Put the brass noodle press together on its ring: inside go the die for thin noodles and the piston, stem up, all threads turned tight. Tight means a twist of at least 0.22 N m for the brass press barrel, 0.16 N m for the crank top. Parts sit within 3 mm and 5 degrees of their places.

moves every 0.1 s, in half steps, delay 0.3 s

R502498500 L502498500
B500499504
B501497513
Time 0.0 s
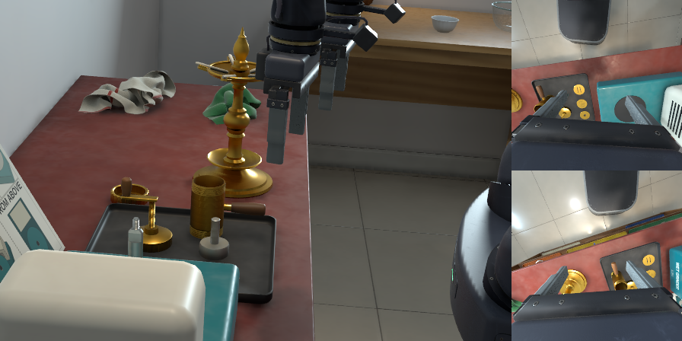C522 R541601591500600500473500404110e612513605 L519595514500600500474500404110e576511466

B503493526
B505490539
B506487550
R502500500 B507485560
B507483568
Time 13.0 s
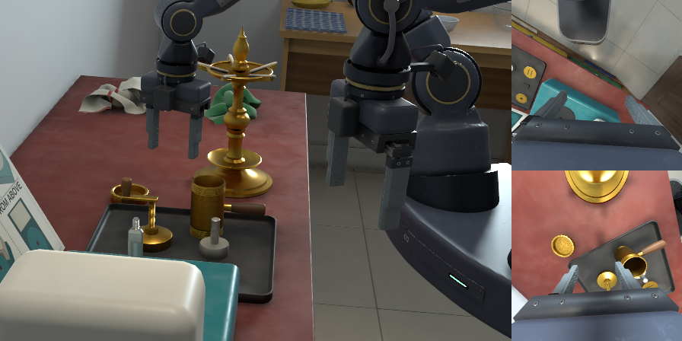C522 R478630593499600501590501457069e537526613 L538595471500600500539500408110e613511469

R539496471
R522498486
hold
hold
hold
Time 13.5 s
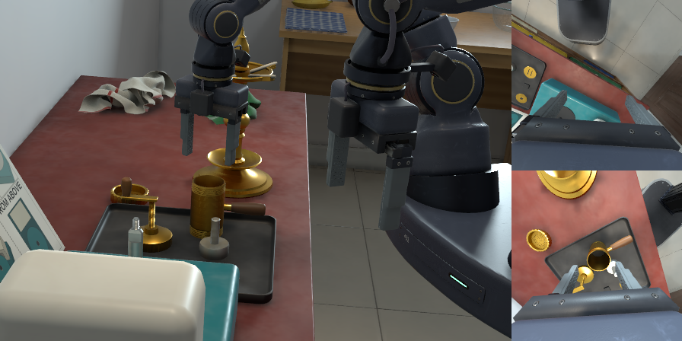C522 R492628582500600500591500459069e545520611 L538595471500600500539500408110e612511469

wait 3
R501516498500496500500
R501534498500492500500
R502552501
R502558501502496501500
R501554498
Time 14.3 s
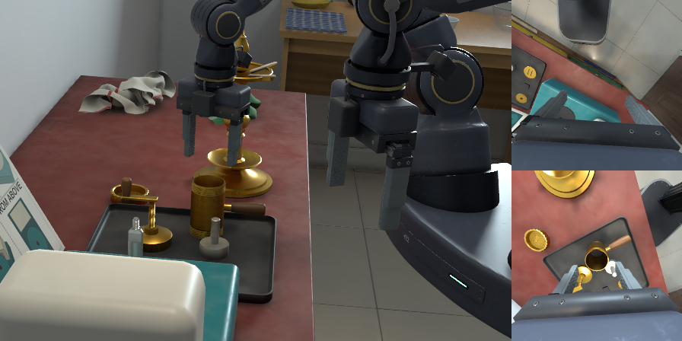C522 R492629582500600500591500460069e545520611 L538595471500600500539500408110e613511469

R501542498
R502530501
R502522501
R503512499
hold
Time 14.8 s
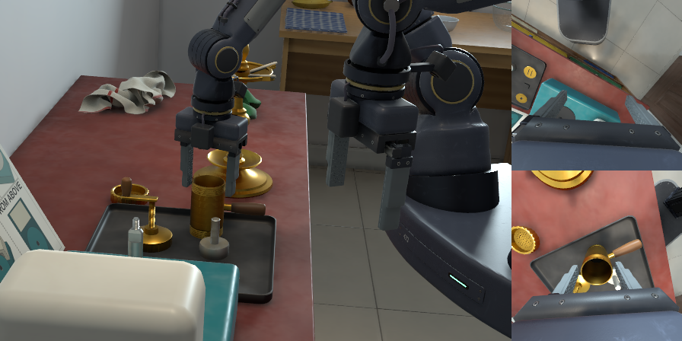C522 R492643582500600501593500463069e536525609 L538595471500600500539500408110e613511469

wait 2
R502498501500500500460
R502498501500500500460
R502498501500500500460
hold
R501498498
R501498498500500500460
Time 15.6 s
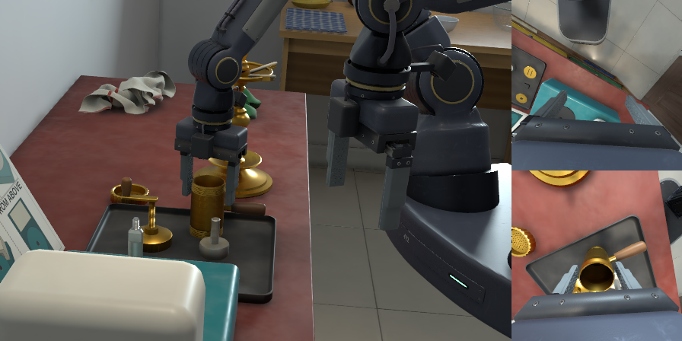C522 R492646582500600500593500463069e534526608 L538595471500600500539500408110e613511469

R501498498499500502490
R503498499499500502490
R500486500500498500490
R494464501500494500500
R473446503500470500500
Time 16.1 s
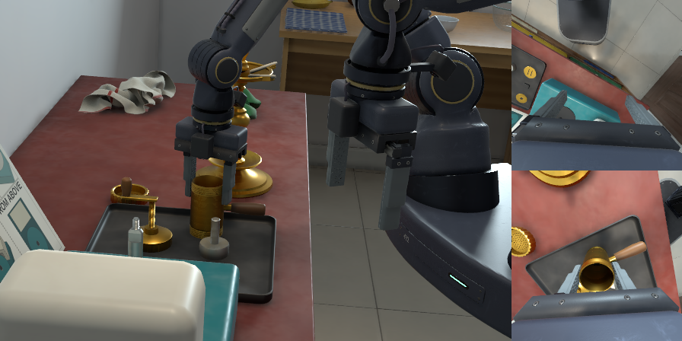C522 R492646582500600500593500463057e534526608 L538595471500600500539500408110e613511469

R441438508500436500500
R421448516500408500500
R420464525500396500500
R433476537500392500500
R445482547500390500500
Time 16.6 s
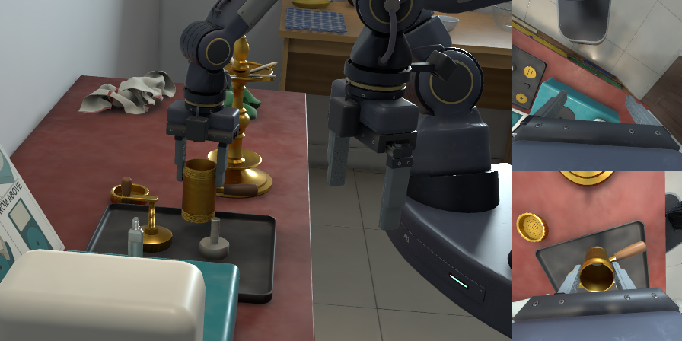C522 R486637583500600501599500485057e536525611 L538595471500600500539500408110e613511469

R460488558500390500500e489534544
R472494566500388500500
R486498577500390500500
R499500582500394500500
R507506575500410500500
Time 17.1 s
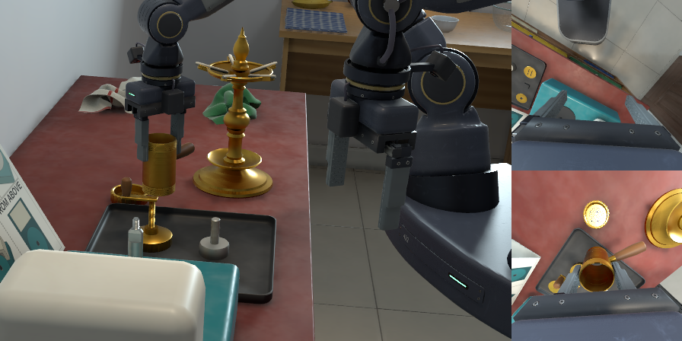C522 R469631593500600500569500573057e532533619 L538595471500600500539500408110e613511469

R511512558500432500500e512520542
R509510536502458501500e509526543
R506502516502482501500
hold
R502494497
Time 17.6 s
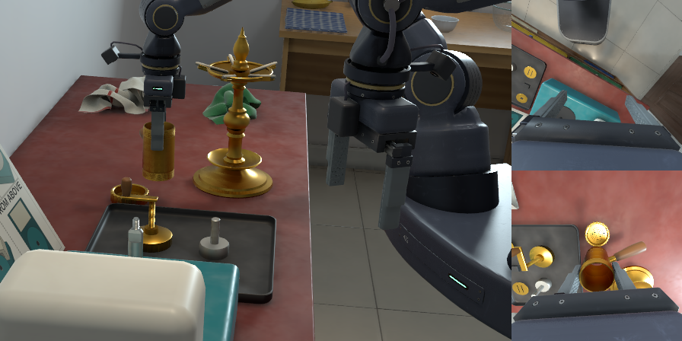C522 R468634612500600500491500600057e535539631 L538595471500600500539500408110e613511469

hold
hold
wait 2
R482496495
R460500492
R440508488e453550494
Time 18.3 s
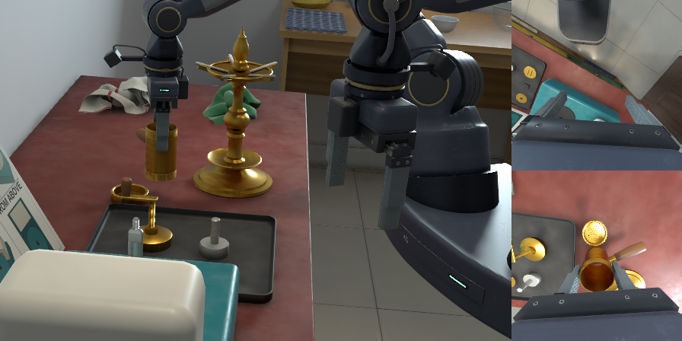C522 R468635614500600500483500599057e536541635 L538595471500600500539500408110e613511469

R440516488e453558497
R460524492
R482528495
R497524498
R500518500
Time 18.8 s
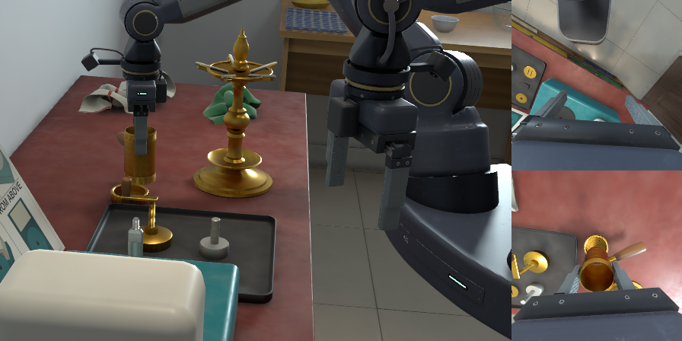C522 R458637612501600500483500599057e527550634 L538595471500600500539500408110e613512469

R503508499
hold
R503500499
hold
hold
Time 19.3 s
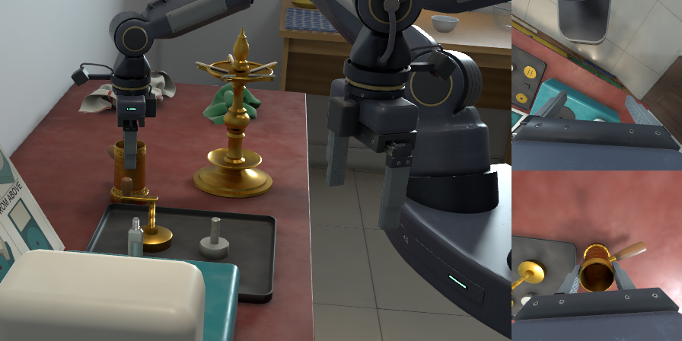C522 R455643612500600500483500599057e524554633 L538595471500600500539500408110e613512469

R503504499500514500500
R503508499500534500500
R503510499500566500500
R503510499500592500500
R503510499500606500500
R503510499500608500500
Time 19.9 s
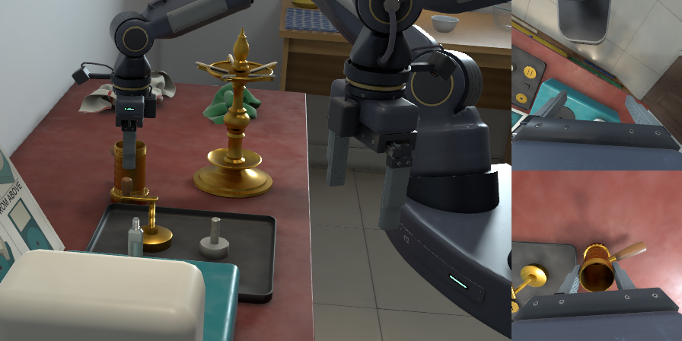C522 R455643612500600500494500600057e524554633 L538595471500600500539500408110e613512469

R503510499500608500500e495494487
R503510499500608500500
R503508499500608500500
R503508499500608500500
R503508499500612500500
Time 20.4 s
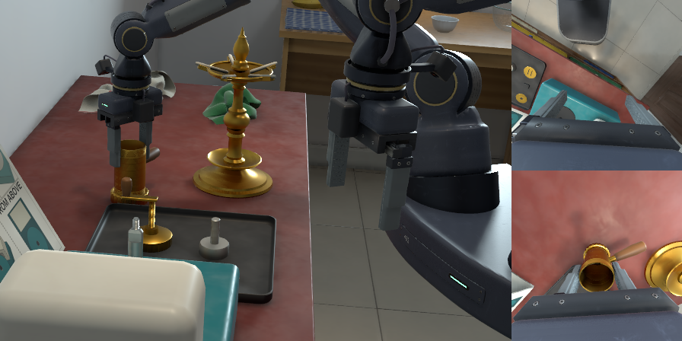C522 R455643612500600500575500566057e523550629 L538595471500600500539500408110e612512469

R503508499499610502500
R504508498499608502500
R504508498500610500500
R503508499500610500500
R503508499502612501500e494496481
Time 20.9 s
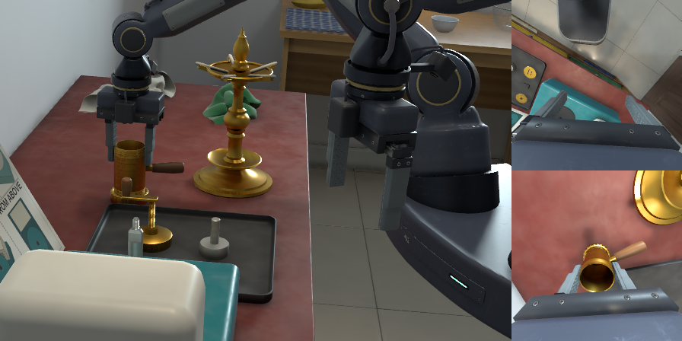C522 R455643612500600500597500476057e523547624 L538595471500600500539500408110e612512469

R503508499502610501500
R503508499500608500500
R503508499500608500500
R503508499500610500500
R503508499500610500500
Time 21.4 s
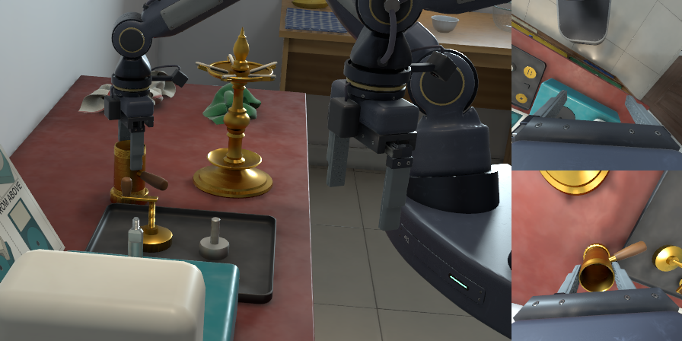C522 R455644612500600500534500406057e522544618 L538595471500600500539500408110e613512469

R503508499500610500500
R503508499500608500500
R503508499500608500500
R503508499500608500500
R503508499500612500500
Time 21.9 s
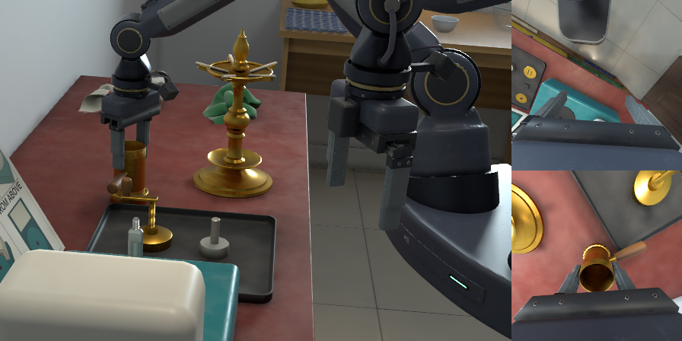C522 R455644611500600500441500419057e521542612 L538595470500600500539500408110e613512469

R502508501500612500500
R502508501500608500500
R502508501502608501500e491504477
R502508501502608501500
R502508501500608500500
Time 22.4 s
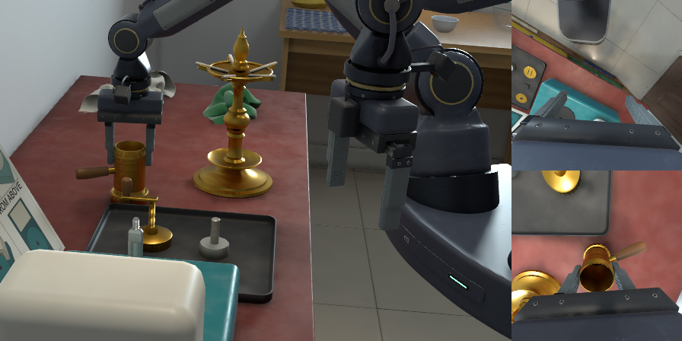C522 R455644611500600500400500504057e519541604 L538595471500600500539500408110e613512469

R502508501502608501500
R503508502502608501500
R503506502502606501500
R503504502502582501500
R504504501502554501500
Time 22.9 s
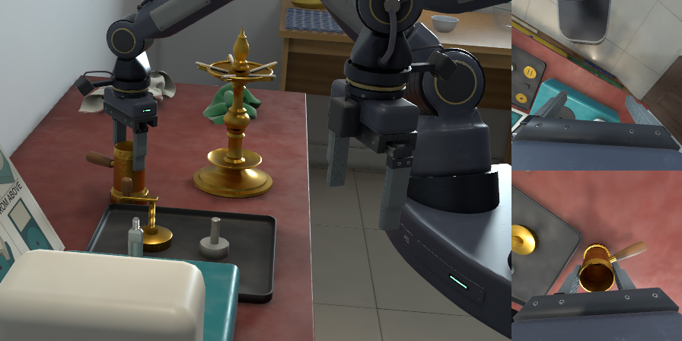C522 R455644611500600500447500585057e518541597 L538595470500600500539500408110e613512469

R504502501502528501500
hold
hold
R503496499
hold
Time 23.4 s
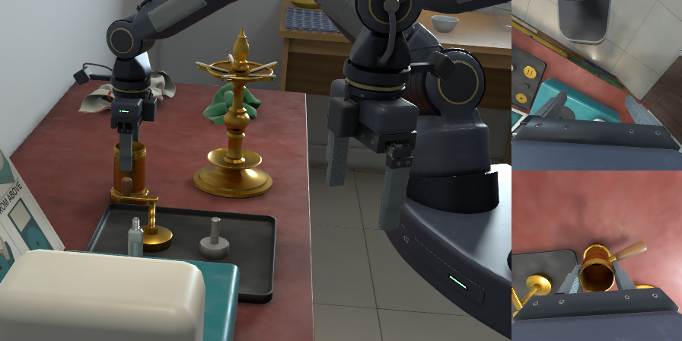C522 R455644612500600500506500600057e517541592 L538595471500600500539500408110e613512469

hold
R503496499500500500500
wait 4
R503494499502500501510
R503498499500500500508
hold
hold
hold
R501492498500494500500
